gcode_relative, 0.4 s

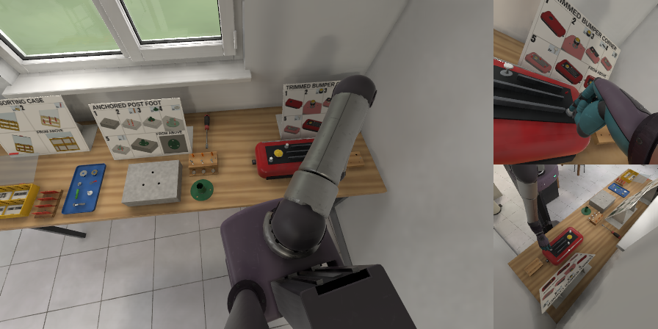R 397 -356 92, 34 -10 -94, 79 -50 34, 0, tips 21 44 80, 18 46 124, 6 43 75, -10 40 67, -23 38 60. Base. Camera 4 133 955, 45 -13 -88, -28 -96 0

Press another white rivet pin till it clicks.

G91 G1 X35.5 Y50.7 Z17.2
M100 (index) -0.4 1.6 0.3
